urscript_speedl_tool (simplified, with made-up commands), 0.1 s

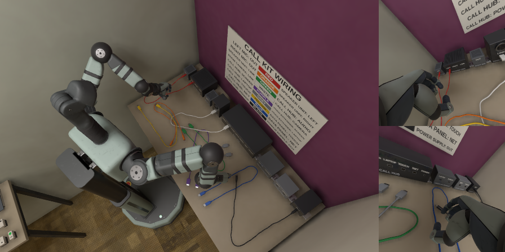R 57 1343 323, 4 94 33, 99 0 -12, 13, tips 14 21 90, 15 58 92, 6 37 62, -8 33 55. L -226 1207 761, 20 98 -7, -37 0 -93, 10, tips 14 -23 91, 15 -55 92, 6 -37 62, -9 -34 55. Base. Camera 1411, -8 91 42, 100 9 0

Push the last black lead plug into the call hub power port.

right: speedl(in_tool([-0.004, 0.005, 0.002, 0.00, 0.00, 0.00]), a=5)
right: rq_move(213)
right: set_thumb([0.000, 0.000, 0.000])
right: set_index([0.000, 0.000, 0.000])
right: set_middle([0.000, 0.000, 0.000])
right: set_ring([0.000, 0.000, 0.000])
left: speedl(in_tool([0.007, 0.001, -0.001, 0.00, 0.00, 0.00]), a=5)
left: rq_move(222)
left: set_thumb([0.000, 0.000, 0.000])
left: set_index([0.000, 0.000, 0.000])
left: set_middle([0.000, 0.000, 0.000])
left: set_ring([0.000, 0.000, 0.000])
set_base([0.000, 0.000, 0.00])
